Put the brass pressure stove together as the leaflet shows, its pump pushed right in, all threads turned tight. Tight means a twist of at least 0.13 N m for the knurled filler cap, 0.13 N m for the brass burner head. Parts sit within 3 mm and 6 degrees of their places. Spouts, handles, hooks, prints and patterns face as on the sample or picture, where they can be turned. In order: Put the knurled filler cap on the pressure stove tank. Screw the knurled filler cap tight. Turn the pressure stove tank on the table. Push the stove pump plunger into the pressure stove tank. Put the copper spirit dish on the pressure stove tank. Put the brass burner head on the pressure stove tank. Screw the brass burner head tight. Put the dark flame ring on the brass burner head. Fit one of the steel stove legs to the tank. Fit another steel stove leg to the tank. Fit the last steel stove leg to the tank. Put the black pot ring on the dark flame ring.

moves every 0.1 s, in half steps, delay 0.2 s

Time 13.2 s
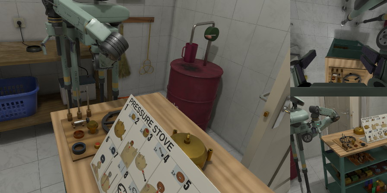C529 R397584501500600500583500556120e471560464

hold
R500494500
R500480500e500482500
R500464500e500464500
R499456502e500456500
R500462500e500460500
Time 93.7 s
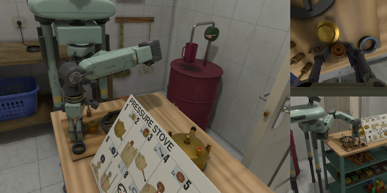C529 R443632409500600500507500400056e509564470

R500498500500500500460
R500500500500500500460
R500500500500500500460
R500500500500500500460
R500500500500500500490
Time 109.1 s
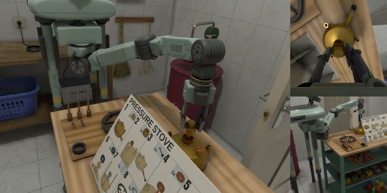C529 R545599388500600501600500501043e506559467

hold
hold
R500502500498520499500
R500502500498552499500
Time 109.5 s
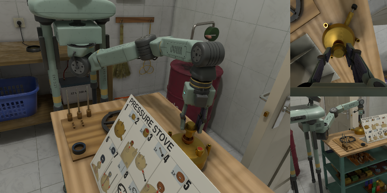C529 R545600388500600501600500501043e506559467

R500502500500578500500
R500502500500594500500
R500500500500600500500
R500500500500600500500
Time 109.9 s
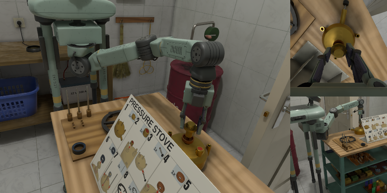C529 R545600389500600500592500461043e507560468

R500502500500598500500
R500502500500598500500
R500502500502600501500
R500502500502600501500
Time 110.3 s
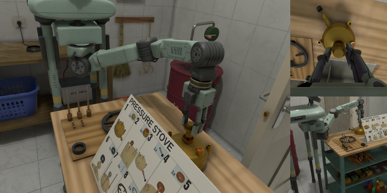C529 R545600389500600500544500410043e507562468

R500502500500598500500
R500502500500578500500
R500502500502552501500
R500502500502538501500
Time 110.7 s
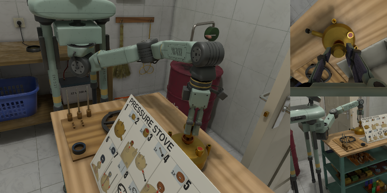C529 R545600389500600500474500403043e508563467

R498500499500532500500
R498502499500532500500
R500502500502530501500
R500502500500536500500
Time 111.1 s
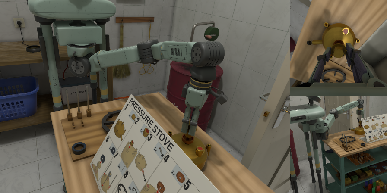C529 R545600389500600500448500414043e508564467

R500502500500558500500
R500502500500582500500
R498502499500572500500
R500502500500552500500
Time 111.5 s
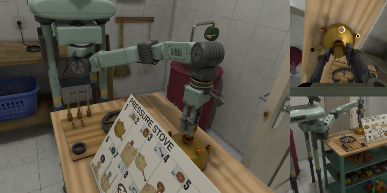C529 R545600388500600500422500438043e508564467

R500502500500538500500
R500502500501532498500
R498502499501532498500
R500502500500532500500
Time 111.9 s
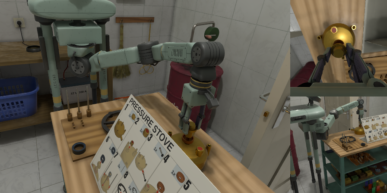C529 R545600388500600500404500471043e508565467

R500502500500532500500
R500502500501532498500
R500502500501532498500
R500502500500530500500
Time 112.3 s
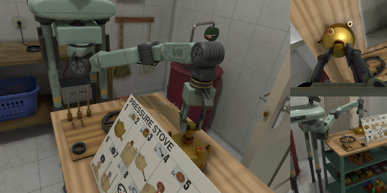C529 R545600388500600500400500495043e509565467

R500502500500532500500
R500502500501532498500
R500500500501532498500
R500500500500544500500
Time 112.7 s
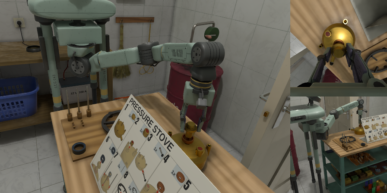C529 R545600388500600500402500518043e509565467

R500502500500568500500
R500502500501580498500
R500502500500564500500
R500500500500544500500
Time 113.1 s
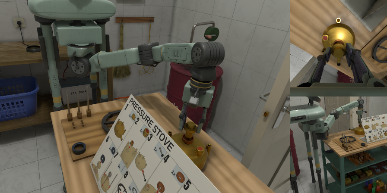C529 R545600388500600500417500555043e509566467

R500502500500534500500
R500502500500532500500
R500502500500530500500
R500502500500532500500
